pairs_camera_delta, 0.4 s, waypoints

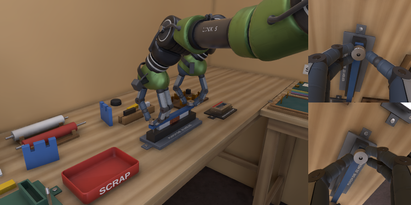R 119 -8 792, 0 93 37, 98 7 -17, 20, tips 0 -19 145, 12 18 146, -12 19 146. L -3 41 665, 0 93 37, -80 -23 56, 19, tips 0 18 146, 12 -18 147, -12 -17 147. Base. Camera 368, 0 -93 -37

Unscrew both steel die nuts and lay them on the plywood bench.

R: position x=+0 y=+1 z=-2 rotation rx=+0.2 ry=-39.9 rz=-16.2 grip=-18 thumb thumb_x=+0 thumb_y=+10 thumb_z=-5 index index_x=+0 index_y=-8 index_z=-3 middle middle_x=+0 middle_y=-9 middle_z=-3 | L: position x=+0 y=+1 z=-2 rotation rx=-0.4 ry=-42.9 rz=-17.6 grip=-17 thumb thumb_x=+0 thumb_y=-12 thumb_z=-5 index index_x=+0 index_y=+7 index_z=-3 middle middle_x=+0 middle_y=+8 middle_z=-4 | base forward=+0 left=+0 turn_left=+0.0
